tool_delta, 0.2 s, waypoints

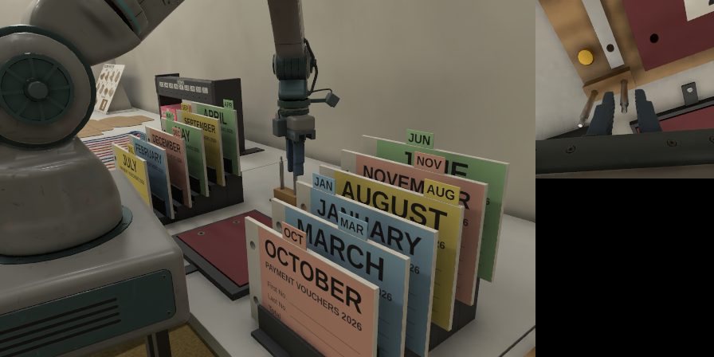R 49 272 896, 0 100 0, 34 0 -94, 24. Base. Camera 364, -1 31 95, 100 5 0

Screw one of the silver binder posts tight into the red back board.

R500500500500500500476 B500500500
